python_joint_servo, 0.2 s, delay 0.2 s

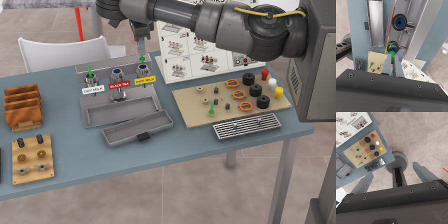R joints 145 -6 -133 103 -30 43 -158, 457 -7 447, 0 0 -100, 0 -100 0, 110. L joints 109 73 -119 91 -79 6 33, 439 582 253, 1 -1 -100, 97 26 0, 7. Torso joints 868. Base. Camera -840 465 1131, 74 2 -67, 0 -100 -3
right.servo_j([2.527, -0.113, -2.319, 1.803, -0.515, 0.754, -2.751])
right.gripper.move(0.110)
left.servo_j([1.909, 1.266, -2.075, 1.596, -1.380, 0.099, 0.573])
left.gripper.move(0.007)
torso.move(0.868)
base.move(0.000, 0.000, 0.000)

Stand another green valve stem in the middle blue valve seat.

right.servo_j([2.527, -0.112, -2.320, 1.803, -0.515, 0.754, -2.752])
left.servo_j([1.942, 1.309, -2.156, 1.355, -1.364, 0.138, 0.292])
left.gripper.move(0.000)
